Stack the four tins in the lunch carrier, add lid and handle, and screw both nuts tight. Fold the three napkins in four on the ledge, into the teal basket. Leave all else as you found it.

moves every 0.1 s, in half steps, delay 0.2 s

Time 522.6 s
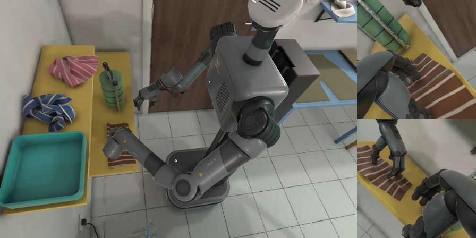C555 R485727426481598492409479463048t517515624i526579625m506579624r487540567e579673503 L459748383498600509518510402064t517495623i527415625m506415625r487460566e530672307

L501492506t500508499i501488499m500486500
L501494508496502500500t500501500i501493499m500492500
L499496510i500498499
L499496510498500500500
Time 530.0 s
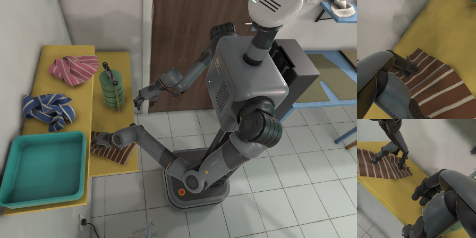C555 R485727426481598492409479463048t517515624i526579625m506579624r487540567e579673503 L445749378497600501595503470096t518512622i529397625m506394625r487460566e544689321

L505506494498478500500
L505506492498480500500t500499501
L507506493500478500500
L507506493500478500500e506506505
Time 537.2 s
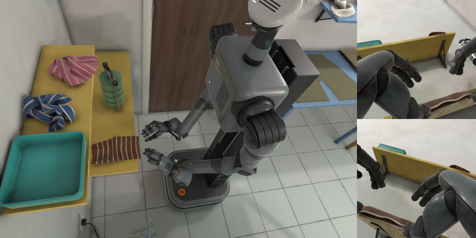C555 R491751393422515439483401497043t517517624i526577625m506577624r487540567e573699452 L495750370409516538519598504044t517484624i526423625m506423625r487460567e594699343

R489510491499500510500 L487516507497486514500e437506512
R491504493499498506500 L489510505497492508500
hold
R502500500500500500500
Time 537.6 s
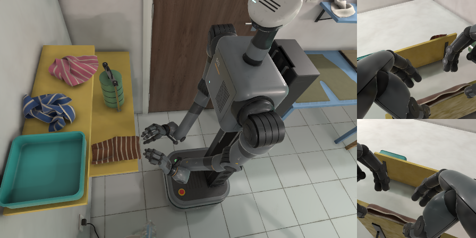C555 R490753391421508439491400498043t517517624i526577625m506577624r487540567e564700446 L494754371404507529508600502044t517484624i526423625m506423625r487460567e581700346

R502500500
L500500500
hold
hold
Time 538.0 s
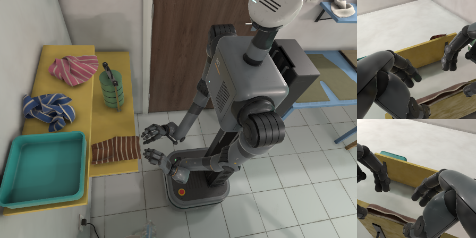C555 R490753391421508439492400498043t517517624i526577625m506577624r487540567e564700446 L494754371404507529508600502044t517484624i526423625m506423625r487460567e581700346

R500500500
hold
hold
R496500500500500502500t500494500i500505500m500505500 L498498500500500502500t500505500i501495500m500494500
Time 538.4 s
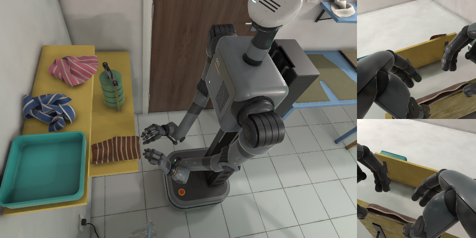C555 R490753391421508439491400498043t517517624i526577625m506577624r487540567e564700446 L494754371405507529508600502044t517484624i526423625m506423625r487460567e581700346

R496500500500500504500t500489500i501510500m500511500 L496498500500500504500t500511500i501489500m500489500
R494498499500500504500t500484500i501515500m500515500 L494498501500500504500t500515500i501485500m500484500e485500492
R494498499500500504500t500486500i501514500m500514500 L494498501500500504500t500514500i501487500m500487500e485500490
R496498500500500504500 L496498500498500504500i501492500m500492500e484502494
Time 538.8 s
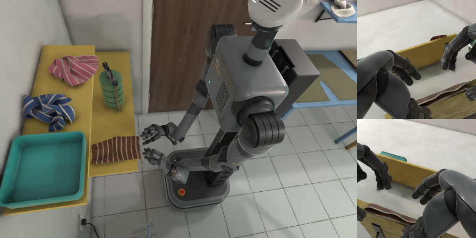C555 R489753391421506439494400499063t517507624i527587625m506587624r487540567e562700445 L493753371404506529506600502064t517493624i527413625m506413625r487460567e579700346

R496498500497500506500 L496498500498500504500e482500498
R496498500 L494498499500500504500e482500498
R494498497500500504500 L494500499500500504500e484500498
R494500499 L496498500500500504500e486500499
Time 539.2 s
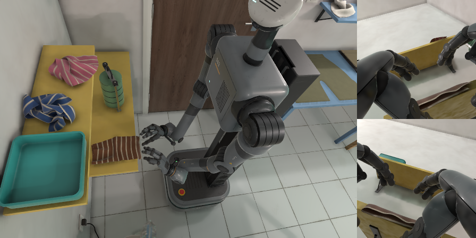C555 R488753391421502439497400500081t517498624i528596625m506596624r487540567e558700443 L492753371404503529503600500081t517502624i528405625m506405625r487460567e576700345

R496498500500500502500 L496498500e486498499
R496498500500500502500 L496498500500500502500e484498500
R494498499500500504500 L494498499500500504500e484500500
Le492502501
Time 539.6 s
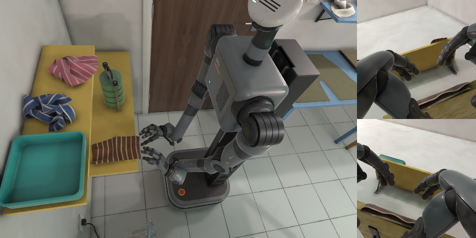C555 R487752391421501439499400500081t517498624i528596625m506596624r487540567e556700442 L491752370404501529501600500081t517502624i528405625m506405625r487460567e574699345

hold
hold
hold
hold
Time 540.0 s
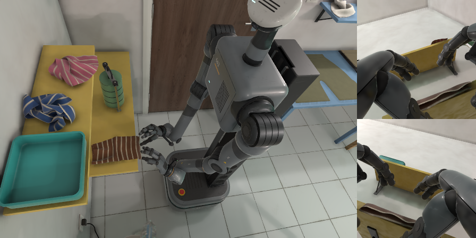C555 R487752391421500439500400500081t517498624i528596625m506596624r487540567e555700441 L491752370404500529500600500081t517502624i528405625m506405625r487460567e572699345

hold
R492500499 L492500499
R486500499 L486500499
R482498498 L482500498
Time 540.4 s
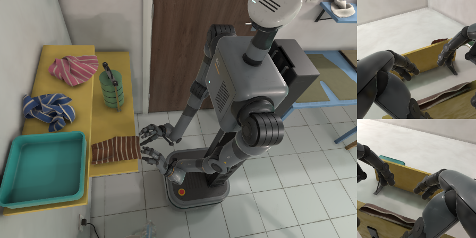C555 R486752391421500439500400500081t517498624i528596625m506596624r487540567e555700441 L490752370404500529500600500081t517502624i528405625m506405625r487460567e572699345

R482500498 L480500496e480496496
R482500500e478496498 L482498498e482496496
R484498498 L484498496e482496500
R490498501 L490500499
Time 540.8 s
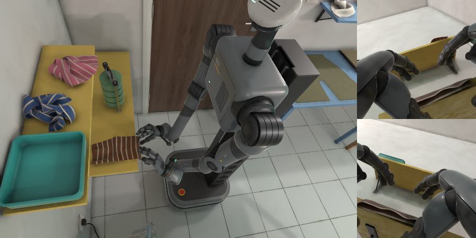C555 R482752390421500439500400500081t517498624i528596625m506596624r487540567e550699439 L486752370404500529500600500081t517502624i528405625m506405625r487460567e566699345

R496500502
L500500500
hold
hold
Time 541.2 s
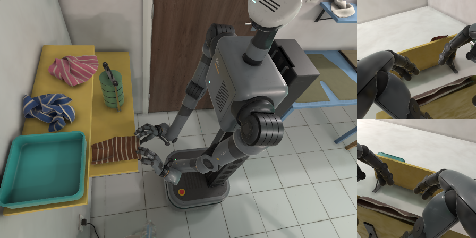C555 R481752391421500439500400500081t517498624i528596625m506596624r487540567e549699439 L485752369404500529500600500081t517502624i528405625m506405625r487460567e564698346

Rt500502500i500498500m500497500 Lt500498500i500502500m500502500
Rt500504500i500496500m500495500 Lt500496500i500504500m500505500
Rm500495500 Lt500496500
Rt500503500i500496500m500495500 Lt500496500i500504500m500505500
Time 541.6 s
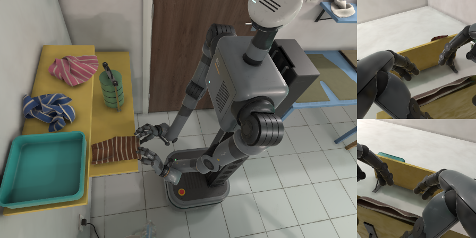C555 R481752391421500439500400500078t517499624i528594625m506594624r487540567e549699439 L485752369404500529500600500079t517501624i528406625m506406625r487460567e564698346

Rt500503500i500496500m500495500 Lt500496500i500504500m500505500
Rt500503500i500496500m500495500 Lt500496500i500504500m500505500
Rt500503500i500496500m500495500 Lt500496500i500504500m500505500
Rt500503500i500496500m500495500 Lt500496500i500504500m500505500
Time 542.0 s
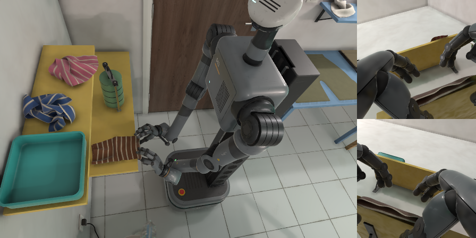C555 R481752390421500439500400500067t517504624i527589625m506587624r487540567e549699439 L485752369404500529500600500066t517495624i527412625m506413625r487460567e564698346

Rt500503500i500496500m500495500 Lt500496500i500504500m500505500
Rt500503500i500496500m500495500 Lt500496500i500504500m500505500
Rt500504500i500496500m500495500 Lt500496500i500504500m500505500
Ri500495500m500495500 Lt499496500i500504500m500505500
